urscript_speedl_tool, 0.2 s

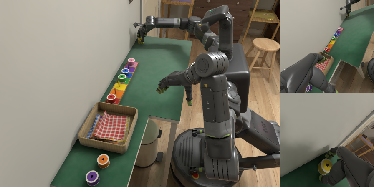R -1 754 1484, -14 99 4, -26 -7 96, 61, tips 15 9 124, 24 85 125, 7 85 125, -10 40 66, -22 39 59. L 134 514 564, 0 100 0, 72 0 -70, 96, tips 15 12 123, 21 -106 124, 4 -106 125, -13 -107 122, -28 -104 102. Base. Camera 1598, 0 67 75, 100 1 0

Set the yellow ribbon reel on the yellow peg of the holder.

speedl(in_tool([0.000, 0.000, 0.000, 0.00, 0.00, 0.00]), a=5) # right
rq_move(117) # right
set_thumb([-0.001, 0.025, 0.000]) # right
set_index([0.000, -0.026, 0.000]) # right
set_middle([0.000, -0.026, 0.000]) # right
set_ring([0.000, 0.000, 0.000]) # right
set_little([0.000, 0.000, 0.000]) # right
speedl(in_tool([0.000, 0.000, 0.000, 0.00, 0.00, 0.00]), a=5) # left
rq_move(0) # left
set_thumb([0.000, 0.000, 0.000]) # left
set_index([0.000, 0.000, 0.000]) # left
set_middle([0.000, 0.000, 0.000]) # left
set_ring([0.000, 0.000, 0.000]) # left
set_little([0.000, 0.000, 0.000]) # left
set_base([0.000, 0.000, 0.00])
